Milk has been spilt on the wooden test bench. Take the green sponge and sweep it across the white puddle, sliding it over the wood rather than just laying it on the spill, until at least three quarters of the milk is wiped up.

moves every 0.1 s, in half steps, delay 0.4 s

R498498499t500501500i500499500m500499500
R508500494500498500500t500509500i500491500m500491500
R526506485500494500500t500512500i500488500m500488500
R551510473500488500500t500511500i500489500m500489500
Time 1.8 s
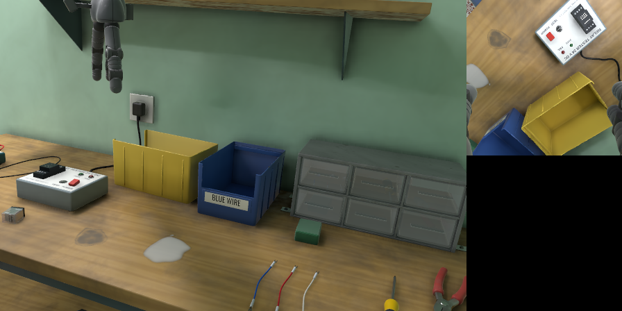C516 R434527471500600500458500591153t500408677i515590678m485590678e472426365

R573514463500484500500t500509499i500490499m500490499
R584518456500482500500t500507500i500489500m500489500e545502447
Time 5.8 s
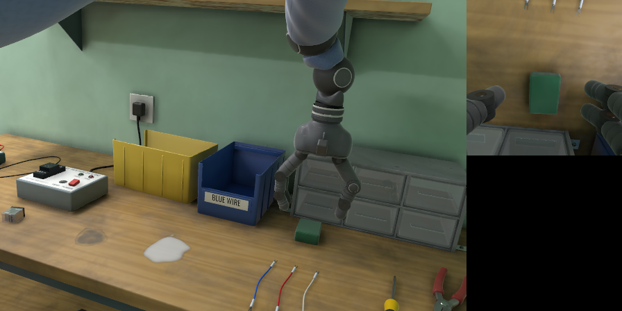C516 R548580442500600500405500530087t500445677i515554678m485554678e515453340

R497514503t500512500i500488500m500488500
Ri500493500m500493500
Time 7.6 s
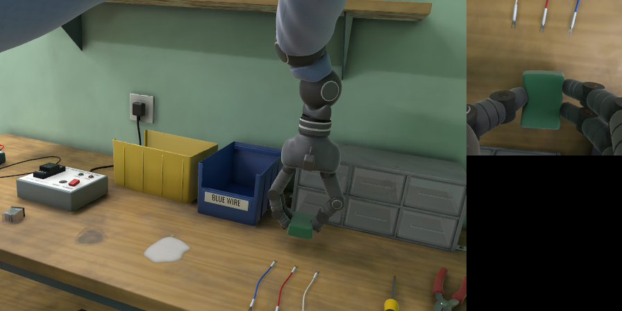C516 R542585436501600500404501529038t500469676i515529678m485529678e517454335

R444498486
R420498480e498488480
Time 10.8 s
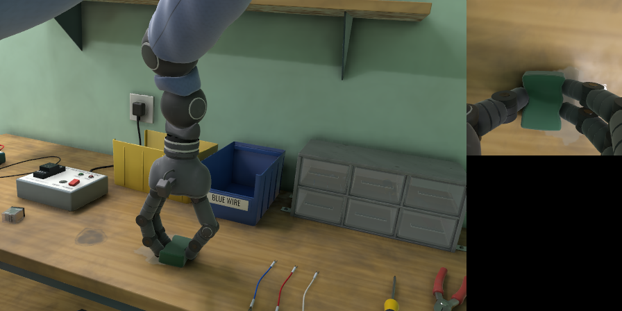C516 R483594416500600500404500529035t500471676i515528677m485528677e517452329

hold
hold
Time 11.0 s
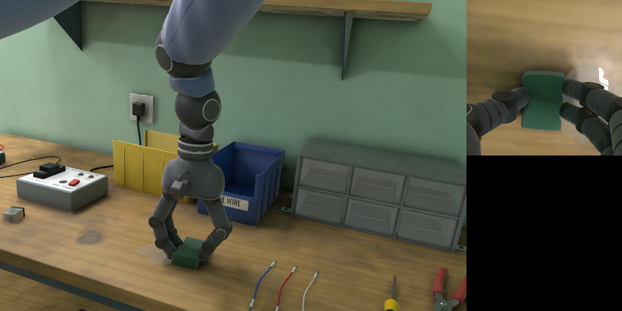C516 R489594415500600500404500529035t500471676i515528677m485529678e518452326

R497498501t500499500i500501500m500501500
R497496501t500484502i500515502m500515502
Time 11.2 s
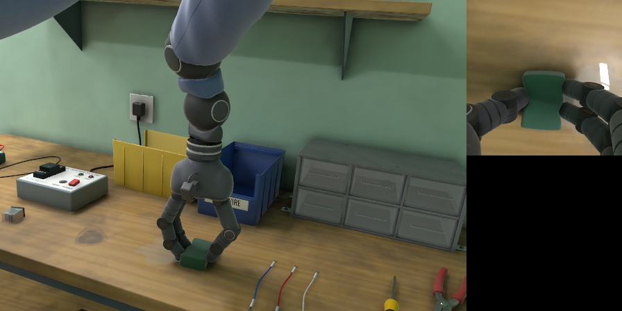C516 R491594415500600500404500529035t500471676i515528677m485528678e519452324

R497494501t500468501i500531501m500531501
R497490501t500466500i500534500m500534500
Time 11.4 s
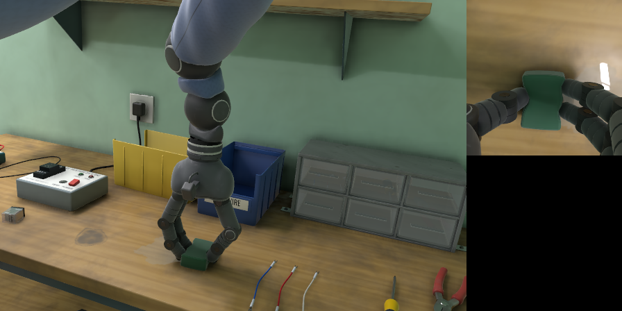C516 R491594415500600500404500529035t500471676i515528678m485528678e519452324

R497478501
R497462501
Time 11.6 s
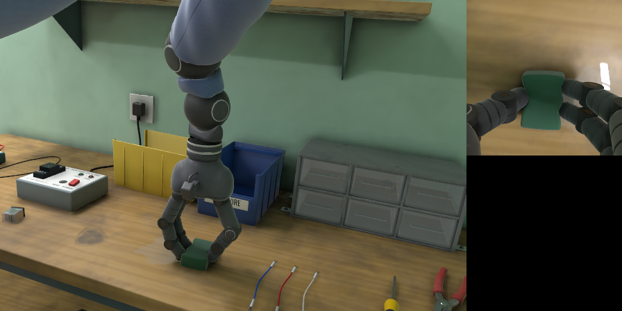C516 R491594415500600500404500529038t500470676i515529678m485529678e518452324

R497442501
R498426499e477460475
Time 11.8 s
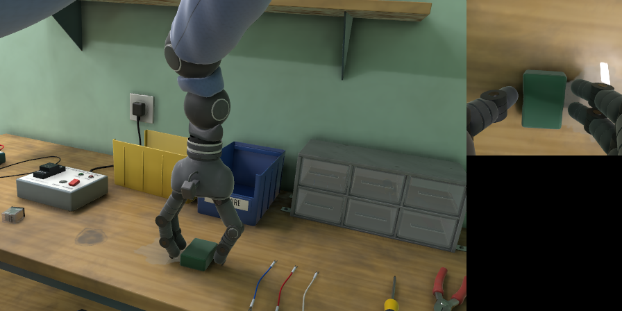C516 R491594415500600500404500529075t500450678i515547680m485547680e518451324

R498420499e471454474
R497422501
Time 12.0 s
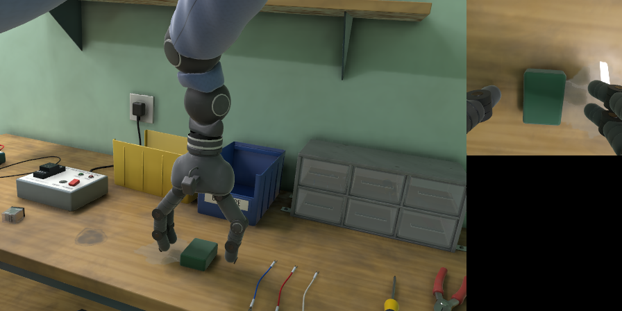C516 R491591415500600500404500529106t500435677i515563679m485563679e518450323

R497440501
R499460502
